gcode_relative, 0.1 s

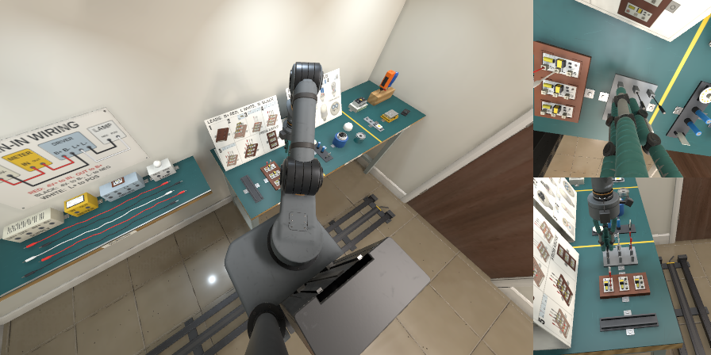R 495 -334 89, -1 0 -100, 86 -50 -1, 16. Camera -2 132 892, 45 -28 -85, -54 -84 0

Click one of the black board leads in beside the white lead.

G91 G1 X0.0 Y0.0 Z0.0 A0.0 B0.0 C0.0 S0.0
